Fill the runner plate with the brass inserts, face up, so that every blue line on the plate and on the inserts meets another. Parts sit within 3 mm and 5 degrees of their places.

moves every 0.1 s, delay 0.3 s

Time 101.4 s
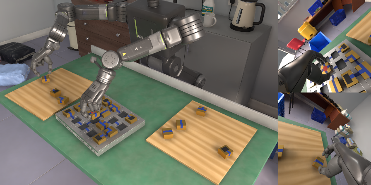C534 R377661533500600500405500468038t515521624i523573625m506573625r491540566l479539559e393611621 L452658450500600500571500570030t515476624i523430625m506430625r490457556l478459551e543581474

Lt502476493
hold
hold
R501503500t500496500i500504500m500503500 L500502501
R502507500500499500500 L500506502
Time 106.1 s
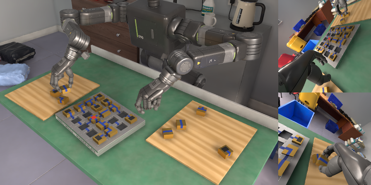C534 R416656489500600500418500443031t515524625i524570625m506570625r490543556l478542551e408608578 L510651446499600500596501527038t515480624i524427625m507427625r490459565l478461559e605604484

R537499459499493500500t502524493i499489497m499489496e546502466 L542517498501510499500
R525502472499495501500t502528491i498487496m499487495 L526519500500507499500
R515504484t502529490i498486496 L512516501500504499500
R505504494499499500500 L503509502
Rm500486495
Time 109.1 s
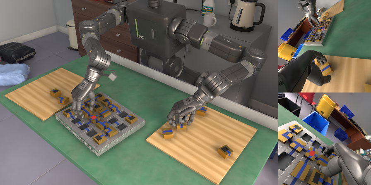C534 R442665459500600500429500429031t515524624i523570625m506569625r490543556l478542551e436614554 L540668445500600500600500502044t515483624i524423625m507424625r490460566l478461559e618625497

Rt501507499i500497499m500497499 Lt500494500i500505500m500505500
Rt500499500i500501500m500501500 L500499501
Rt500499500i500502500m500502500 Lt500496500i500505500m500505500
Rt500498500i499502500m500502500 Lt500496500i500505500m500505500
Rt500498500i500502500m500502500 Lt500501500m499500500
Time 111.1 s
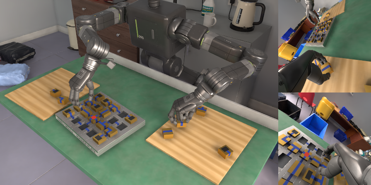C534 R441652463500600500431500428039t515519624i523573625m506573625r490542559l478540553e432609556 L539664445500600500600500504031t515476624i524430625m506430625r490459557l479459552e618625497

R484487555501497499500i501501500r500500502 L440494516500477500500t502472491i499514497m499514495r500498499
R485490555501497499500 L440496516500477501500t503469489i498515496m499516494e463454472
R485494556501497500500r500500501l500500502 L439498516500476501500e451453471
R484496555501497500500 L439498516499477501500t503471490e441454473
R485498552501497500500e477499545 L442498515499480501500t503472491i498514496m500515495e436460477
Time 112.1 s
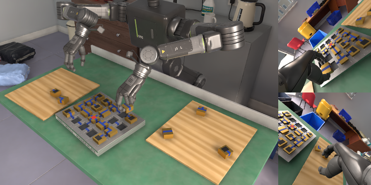C534 R426640511499600499438499422039t515520624i524574625m506573625r490540566l478539559e399602597 L485656458500600500576500565030t515476624i524431625m507430625r490457556l478458551e581588475

R501499501
Lt502478494
Lt502476493i498511497m499512496
L500500502t502475492i498512497m499513495
L501504502500499500500
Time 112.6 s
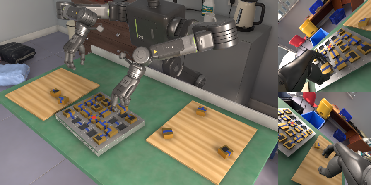C534 R425641516500600500438500421039t515520624i524574625m506573625r490540566l479539560e397603602 L480658459500600500571500570030t515476624i524430625m507430625r490457556l478458551e574586473

L501507502t503474492
L501506501t503472491i498513497m499514495
L500505501
L500505501
L500506501
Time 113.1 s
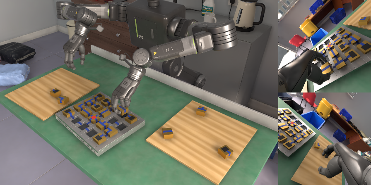C534 R425640516500600500438500421039t515520624i524574625m506573625r490540566l479539560e397603602 L480661459500600500570500571030t515476624i524430625m506430625r490457556l478458551e573587473

L500506501t502474492
L500504502
L500501502
Lt502475493i499512497m500513496
hold
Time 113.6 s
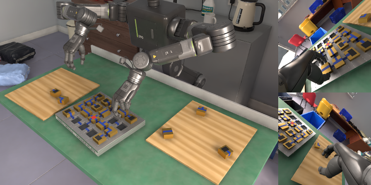C534 R425641516500600500438500421039t515520624i524574625m506573625r490540566l479539560e397603602 L480664459500600500570500571030t515476624i523430625m506430625r490457556l478458551e572588472

hold
L501499501t501488497i500506499m500506498
Lt500500499i499500500m499500500
Lt500501500i500499500m500499500
Lt500501500i499498500m500499500
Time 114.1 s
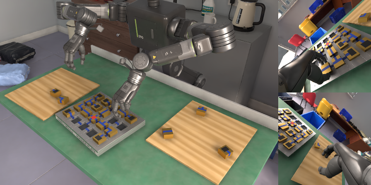C534 R425640516500600500438500421039t515520624i524574625m506573625r490540566l479539560e397603602 L480665459500600500570500571030t515476624i523430625m506430626r490457556l478458551e572588472

Lt500501500i500498500m500498500
Lt500502500i500498500m500498500
Lm500498500
Li500500499
Li500501500
L500498501
hold
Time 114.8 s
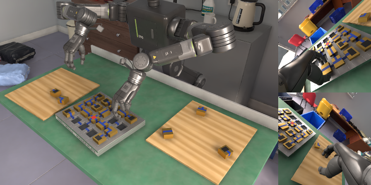C534 R425640516500600500438500421039t515520624i524574625m506573625r490540566l479539560e397603602 L480665459500600500570500571037t515479624i523427626m506427626r490457556l478458551e572588472

L499498501t500501500r500501501l500501501
L499495501i500499500m500501500r500501502
L500489501r500502506l501502505
L501482501t501500500i501499500r500501504l501501504
L500477501r500501507l501502504
L500478502t500499500r500501505l500501505
L500481501
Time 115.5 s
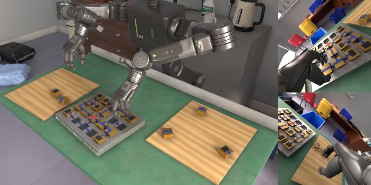C534 R425641516500600500438500421039t515520624i524574625m506573625r490540566l479539560e397603602 L480663459500600500570500571038t515480624i523427626m506427626r490458558l478459552e572588472

L500488501
L500494501r500500501
hold
hold
B500500502
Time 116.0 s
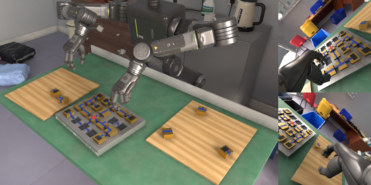C534 R425640516500600500438500421039t515520624i524574625m506573625r490540566l479539560e397603602 L480654459500600500570500571038t515480624i524427626m506427626r490460565l478461559e574584474

B500502510
B500505521
B499508533
B499510543
B499513554
R501499501 B499515563
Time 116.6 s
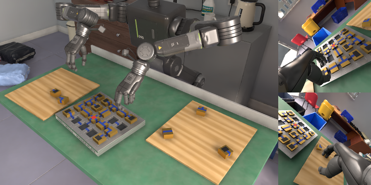C534 R429641512500600500441500419039t515520624i524574625m506573625r490540566l479539560e398603598 L486654457500600500568500574038t515480624i524427626m506427626r490460566l478461560e578584475

B498516569
B498518576
B498519579
B498519584
B498519585
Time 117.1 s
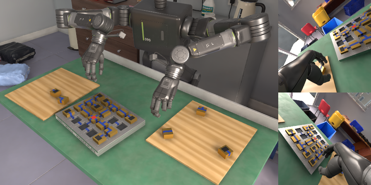C534 R455641489500600500460500408039t515520624i524574625m506573625r490540566l479539560e405603569 L522654447500600500551500586038t515480624i524427626m506427626r490460566l478461560e607584484

B498520584
B498520582
B497518578
B498517573
B498515566
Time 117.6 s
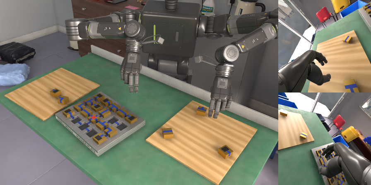C534 R498641468500600500488500401039t515520624i524574625m506573625r490540566l479539560e427603530 L575654448499600500523500597038t515480624i524427626m506427626r490460566l478461560e644584507

B499513558
B499511548
B500509538
B500507527
B500504516
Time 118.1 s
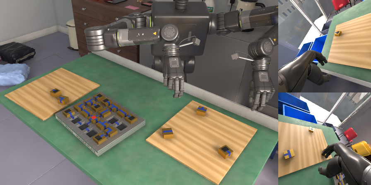C534 R536641461500600500512500401039t515520624i524574625m506573625r490540566l479539560e453603504 L615654459499600500500500600038t515480624i524427626m506427626r490460566l478461560e670584535

hold
hold
hold
hold
hold
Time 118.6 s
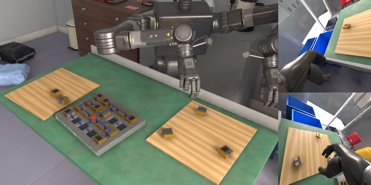C534 R548641460500600500519500402039t515520624i524574625m506573625r490540566l479539560e464603496 L627654464499600500493500600038t515480624i524427626m506427626r490460566l478461560e677584545

R504499493500499500500t500498500i500503500m500503500 L500497501
R508499484500498500500t500497500m500504500 L499494501
R516500469500496500500 L499490501
R522500457500493500500 L499488501
R527501448499492500500 L499486501
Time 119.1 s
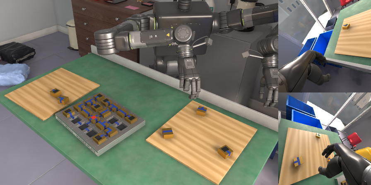C534 R548641459500600500519500402041t515519624i524575625m506574625r490540566l479539560e465603496 L626654464499600500493500600038t515480624i524427626m506427626r490460566l478461560e677584545

R528503446499491499500e538503489 L499485501
R528506446499491499500 L499484501
R527509447499490499500 L499484501
R527516449499490499500 L499485501
R525521452498491499500 L499486501
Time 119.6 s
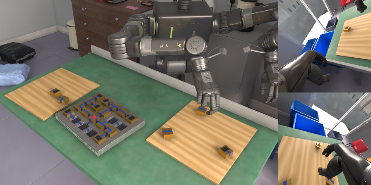C534 R561642435500600501532501405045t515517624i524577625m506577625r490540566l479539560e479605491 L626648464500600500493500600038t515480624i524427626m506427626r490460566l478461560e677582547

R520528461498492500500 L499487501
R515533471498494500500 L499487501
R508531483499496499500 L498492501
R503523493499497499500 L498498501500500499500
R499512498
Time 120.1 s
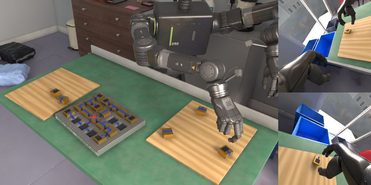C534 R573653412499600501546501411045t515517624i524577625m506577625r490540566l479539560e504610488 L626641464499600500493500600038t515480624i524427626m506427626r490460566l478461560e676579548

R499504501
hold
hold
hold
hold
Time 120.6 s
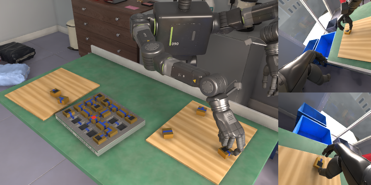C534 R575661409500600500549500413045t515517624i524577625m506577625r490540566l479539560e512616490 L626640464500600500493500600038t515480624i524427626m506427626r490460566l478461560e676578548

R497503502500499500500
R496507503500498500500
R496510503
R498510502
R499509501
R500507501
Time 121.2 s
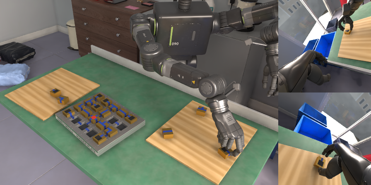C534 R574663409500600500551500414045t515517624i524577625m506577625r490540566l479539560e511617489 L626641464500600500493500600038t515480624i524427626m506427626r490460566l478461560e676579548

R499504501
R499503502
hold
hold
hold
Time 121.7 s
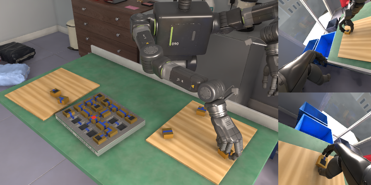C534 R574667409500600500551500414045t515517624i524577625m506577625r490540566l479539560e511619490 L626641464500600500493500600038t515480624i524427626m506427626r490460566l478461560e676579548

Rt500503500i500497500m500497500
Rt500505500i500495500m500495500
Rt500505500
Rt500504500i500495500m500495500
Rt500504500i500495500m500495500
Ri499500500m500498500
Rt500506499i499497499m500497499
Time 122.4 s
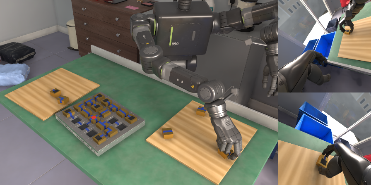C534 R574668409500600500551500414037t515521624i524572625m506573625r490540566l479539560e510620490 L626641464500600500493500600038t515480624i524427626m506427626r490460566l478461560e676579548

Rt502522494i498490497m499490496r500500498l500500498
Rt504535487i498482495m499483493r500500497l500500497
Rt504538484i498481494m499481492l501500497
Rt504538484i498480494m500481492r500500497l501500497
Rr500500497
R499499501t504537485l500500497
Rt503534487i498481495m498482494r500500497
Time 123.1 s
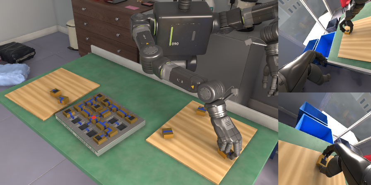C534 R574668409500600500551500414030t515525624i523570625m506570625r490540563l479539557e510620490 L626641464500600500493500600038t515480624i524427626m506427626r490460566l478461560e676579548

Rt503531489i498484496m498484495l500500498
R499498501t502526491i499486496m499486495r499501497l500501498
R498496501t502522493i499488497m500489496
R498488501500501500500t502518495i499490498m500491497e499491500
R495479502499504500500t502517496i499491498r500501499l500501499
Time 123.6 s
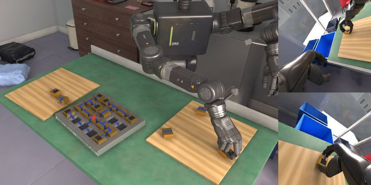C534 R574668409500600500551500414030t515525624i523570625m506570625r491540559l479539554e510620490 L626641464500600500493500600038t515480624i524427626m506427626r490460566l478461560e676578548

R481473505499512500500r500501499
R465474508500521499500t502521494i499489497m500490496l500501499
R454480509500528499500t502523493m499489496r500501499l500501499
R452487510500529500500t502525492i498488497m499488496
R453492510501530500500t502528490i498486496m499486495r500501499
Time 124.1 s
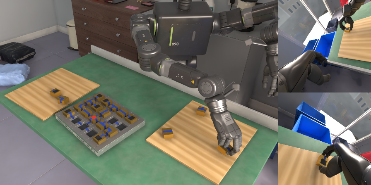C534 R572662410500600500545500410031t515524624i524570625m506570625r490541557l478541552e506616489 L626641464500600500493500600038t515480624i524427626m506427626r490460566l478461560e676579548

R455494509501529500500t503530490i498485496r500501499e476492503
R456496509501530500500e480492503
R456497509500530501500e483494503
R457498509500530500500t502528490i499486496e486498502
R459498508501529500500t502527491m500487495e490498502
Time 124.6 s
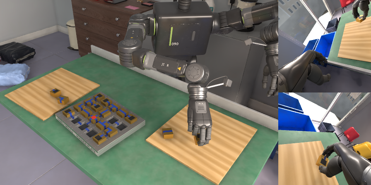C534 R549656414501600500497500400030t515524624i523569625m506570625r490542556l478541551e487611489 L626641464500600500493500600038t515480624i524427626m506427626r490460566l478461560e676579548

R458498508501529500500t502525492i499487497
R459498508501529501500m500488496
R460498508500529501500t502524493i498488497m499488496
R460499508500530500500t502523493
R460499508500530500500t502522494i499489497m499489496
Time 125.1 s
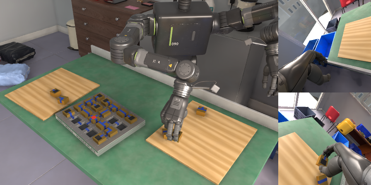C534 R528656417501600500448500415030t515524624i524569625m507570625r490543556l478542551e479609490 L626641464500600500493500600038t515480624i524427626m506427626r490460566l478461560e676579548

R460499509501529500500t502521494e496499501
R461498509501529500500e496498501
R459497508500529500500e496500501
R460499508501529500500e497500501
R460498508501529500500t502523493e497494502
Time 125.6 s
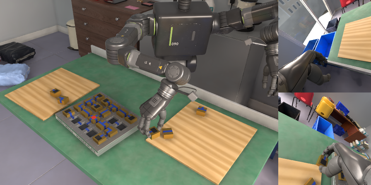C534 R510656420500600499415500447031t515524624i524569625m506570625r490543556l478542551e475610491 L626641464500600500493500600038t515480624i524427626m506427626r490460566l478461560e676579548

R459499509500529501500e497490501
R457497509500529501500e497487502
R456498509500529500500t502524493i498488497m500488496e498488501
R456497509500529500500e500491501
R455498509500529500500e501498500
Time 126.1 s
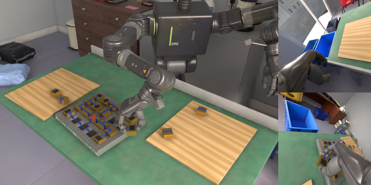C534 R488656425500600500400500500031t515524624i524569625m506570625r490543556l478542551e472608492 L626641464500600500493500600038t515480624i524427626m506427626r490460566l478461560e676579548

R454497509500529500500e503503499
R454500510500527500500e504506498
R459501510500523500500e508506495
R469502507500517501500
R482505505500511501500
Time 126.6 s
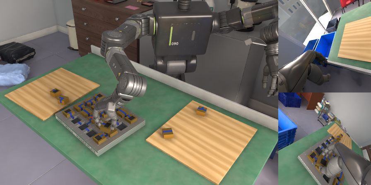C534 R468656428500600500411500545031t515524624i524569625m507570625r490543556l478542551e471605493 L626640464500600500493500600038t515480624i524427626m506427626r490460566l478461560e676578548

R492504503500505501500
hold
hold
hold
hold
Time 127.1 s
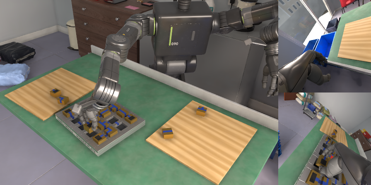C534 R452658431500600500430500571031t515524624i524569625m507570625r490543556l478542551e475608491 L626640464500600500493500600038t515480624i524427626m506427626r490460566l478461560e676579548

R501498503
R502498503
R502498503
hold
hold
hold
